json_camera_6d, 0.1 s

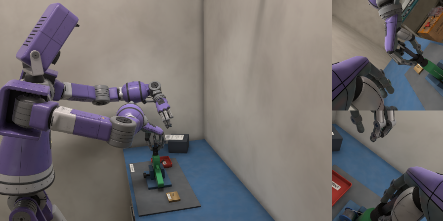R -51 173 1464, 4 95 30, 97 -11 23, 19, tips 15 30 124, 24 65 125, 6 62 125, -10 43 56. L 10 73 1579, 39 92 4, -6 -1 100, 23, tips 15 -28 124, 23 -66 126, 7 -66 125, -10 -40 66. Base. Camera 771, -4 -95 -29
{"right": {"position": [-0.051, 0.173, 1.464], "rotation": [-0.247, -0.281, 0.927, 0.968, -0.110, 0.225], "gripper": 0.019, "thumb": [0.015, 0.030, 0.124], "index": [0.024, 0.065, 0.125], "middle": [0.006, 0.062, 0.125], "ring": [-0.010, 0.043, 0.056]}, "left": {"position": [0.010, 0.073, 1.579], "rotation": [-0.918, 0.392, -0.055, -0.065, -0.012, 0.998], "gripper": 0.023, "thumb": [0.015, -0.028, 0.124], "index": [0.023, -0.066, 0.126], "middle": [0.007, -0.066, 0.125], "ring": [-0.010, -0.040, 0.066]}, "base": [0.000, 0.000, 0.000]}

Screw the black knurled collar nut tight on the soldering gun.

{"right": {"position": [-0.053, 0.176, 1.469], "rotation": [-0.314, -0.273, 0.909, 0.949, -0.129, 0.289], "gripper": 0.018, "thumb": [0.015, 0.029, 0.124], "index": [0.024, 0.066, 0.125], "middle": [0.006, 0.063, 0.125], "ring": [-0.010, 0.042, 0.056]}, "left": {"position": [0.010, 0.073, 1.580], "rotation": [-0.918, 0.392, -0.055, -0.065, -0.012, 0.998], "gripper": 0.023, "thumb": [0.015, -0.027, 0.124], "index": [0.023, -0.065, 0.126], "middle": [0.007, -0.066, 0.125], "ring": [-0.010, -0.040, 0.065]}, "base": [0.000, 0.000, 0.000]}
